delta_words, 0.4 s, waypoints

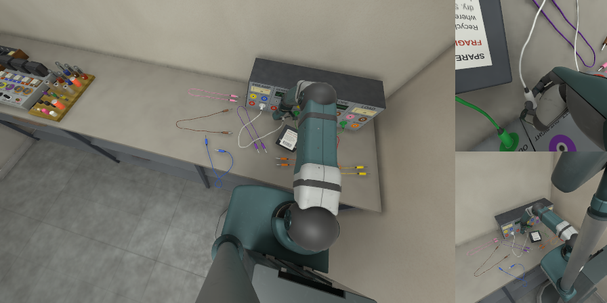R 350 883 628, 64 72 27, -76 64 9, 3, tips 19 34 106, 18 58 107, 6 46 62. Base. Camera 1778, 0 91 41, 100 0 0

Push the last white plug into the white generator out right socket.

R down 3 away 3 tipaway 0 close 3t501507497i501492496m500500500 B500500500
